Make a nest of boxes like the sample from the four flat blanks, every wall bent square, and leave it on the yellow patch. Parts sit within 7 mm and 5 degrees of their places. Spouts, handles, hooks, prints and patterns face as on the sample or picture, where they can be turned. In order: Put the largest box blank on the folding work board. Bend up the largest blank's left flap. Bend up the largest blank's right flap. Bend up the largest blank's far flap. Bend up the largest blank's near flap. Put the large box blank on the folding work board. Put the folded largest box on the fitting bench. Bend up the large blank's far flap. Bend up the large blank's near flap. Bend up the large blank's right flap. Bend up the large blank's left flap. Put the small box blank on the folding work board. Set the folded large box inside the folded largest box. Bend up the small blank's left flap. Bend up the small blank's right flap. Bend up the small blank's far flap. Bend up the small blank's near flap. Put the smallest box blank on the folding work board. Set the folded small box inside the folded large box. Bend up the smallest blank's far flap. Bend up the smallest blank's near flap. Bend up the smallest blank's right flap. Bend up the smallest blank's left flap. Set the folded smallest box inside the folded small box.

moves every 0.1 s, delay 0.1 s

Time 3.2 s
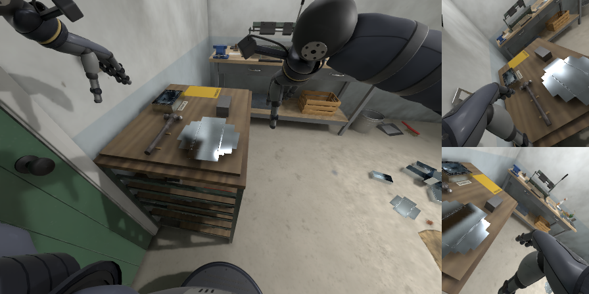C546 R535558339500600500518500598096t515488623i521606624m504606625r487607622l472604602e604531285 L424546350500600500482500402096t515512623i521394624m504394625r487393622l472396602e373546284 E510545

hold
B500500498
B501500492
B502500484
B503500475
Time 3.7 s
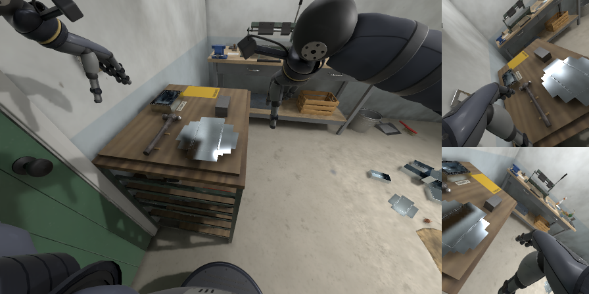C546 R535558339500600500518500598096t515488623i521606624m504606625r487607622l472604602e603531285 L424546351500600500482500402096t515512623i521394624m504394625r487393622l472396602e373546283 E510545

R502500500 L502500501 B504500468
R502500500 B504500461
B505500454
L501500500 B506500447
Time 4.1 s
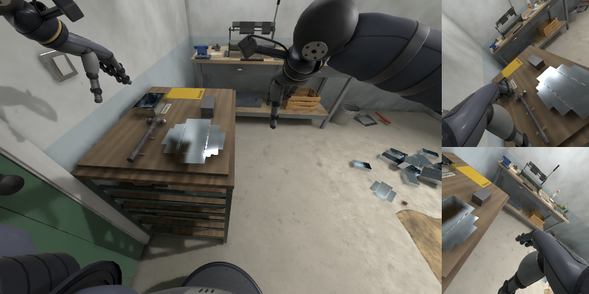C546 R536558339500600500518500598096t515488623i521606624m504606625r487607622l472604602e602531286 L424546351500600500482500402096t515512623i521394624m504394625r487393622l472396602e372546281 E510545

B507500442
R502501500 B507500436
B508499431
L501499499 B508499427
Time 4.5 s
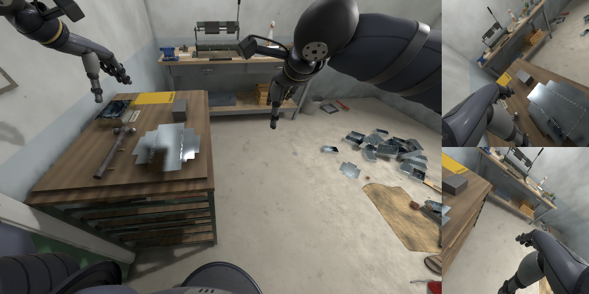C546 R536558339500600500518500598096t515488623i521606624m504606625r487607622l472604602e602531287 L425546351500600500482500402096t515512623i521394624m504394625r487393622l472396602e371546280 E510545

B509499424
L501499500 B509499421
B510499419
B509499417
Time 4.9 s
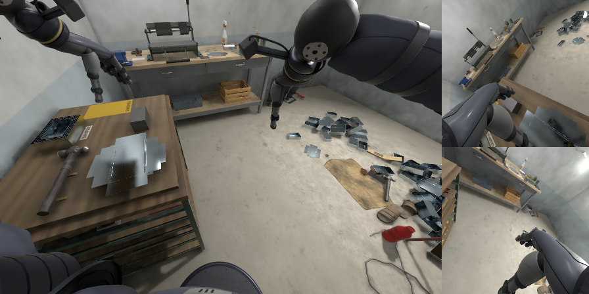C546 R536558339500600500518500598096t515488623i521606624m504606625r487607622l472604602e602531287 L425546351500600500482500402096t515512623i521394624m504394625r487393622l472396602e371546280 E510545

L501500499 B509499417
R501499499 B510499417
B510499418
B509499419
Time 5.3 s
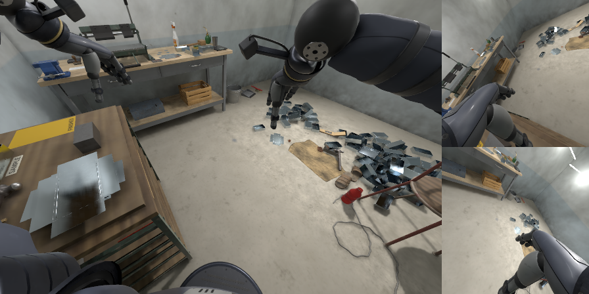C546 R536558339500600500518500598096t515488623i521606624m504606625r487607622l472604602e602531287 L425546351500600500482500402096t515512623i521394624m504394625r487393622l472396602e371546280 E510545

B509499422
B509499426
B508499430
B507499434
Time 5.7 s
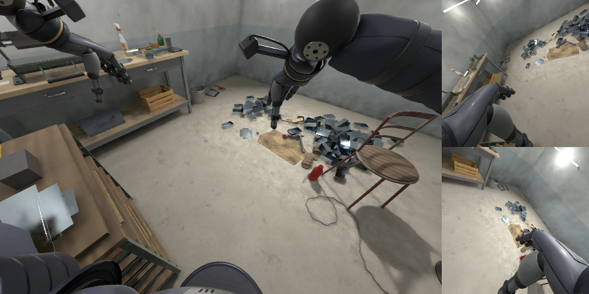C546 R536558339500600500518500598096t515488623i521606624m504606625r487607622l472604602e604531284 L425546351500600500482500402096t515512623i521394624m504394625r487393622l472396602e373546284 E510545

R499500499 B507499439
L499499499 B506499445
R499500500 B505499452
B505499458
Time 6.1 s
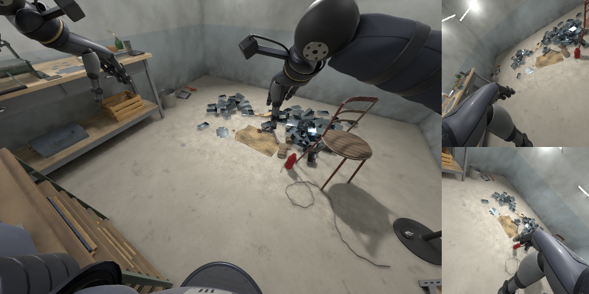C546 R536558339500600500518500598096t515488623i521606624m504606625r487607622l472604602e602531286 L425546351500600500482500402096t515512623i521394624m504394625r487393622l472396602e372546281 E510545

B504499465
L499500499 B503499472
B502499480
R499499499 B501499488
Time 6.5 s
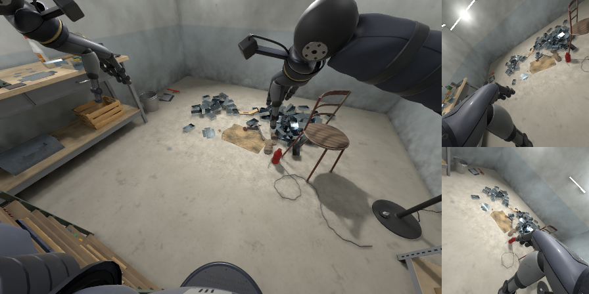C546 R536558339500600500518500598096t515488623i521606624m504606625r487607622l472604602e603531285 L425546351500600500482500402096t515512623i521394624m504394625r487393622l472396602e372546282 E510545

R498499500 L498500499
B503500503
B508500509
B513500516
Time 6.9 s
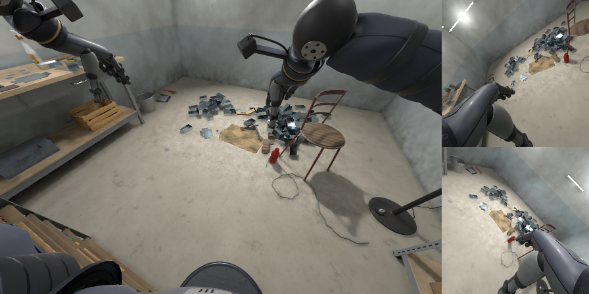C546 R535558339500600500518500598096t515488623i521606624m504606625r487607622l472604602e604531285 L424545351500600500482500402096t515512623i521394624m504394625r487393622l472396602e373546284 E510545

B518500524
B524500532
B529501538
R499501501 B533501544
